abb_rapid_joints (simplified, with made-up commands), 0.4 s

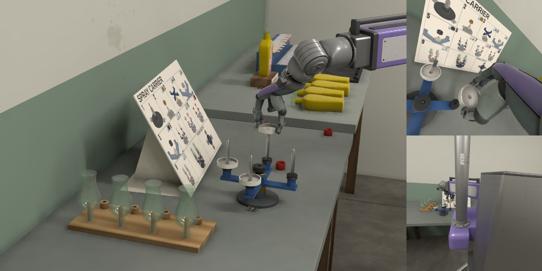R joints -44 87 29 -36 -78 79, 520 312 176, 0 0 -100, 87 -50 0, 46, tips 15 13 122, 24 75 123, 6 75 123, -8 28 64, -17 31 57. Torso joints 701. Base. Camera 207 1932 720, 27 -90 -33, -96 -30 2
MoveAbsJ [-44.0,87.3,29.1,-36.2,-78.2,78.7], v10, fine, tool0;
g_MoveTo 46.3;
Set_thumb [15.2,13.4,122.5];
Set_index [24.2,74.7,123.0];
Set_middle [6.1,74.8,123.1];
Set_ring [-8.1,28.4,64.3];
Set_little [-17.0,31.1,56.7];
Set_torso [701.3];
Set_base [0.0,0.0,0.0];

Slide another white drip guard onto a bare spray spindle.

MoveAbsJ [-44.0,84.2,31.8,-36.6,-75.7,80.5], v80, fine, tool0;
g_MoveTo 31.7;
Set_thumb [16.3,31.6,119.4];
Set_index [22.9,63.4,121.3];
Set_middle [6.4,65.6,120.9];
Set_ring [-7.7,28.8,63.3];
Set_little [-16.2,31.1,57.5];
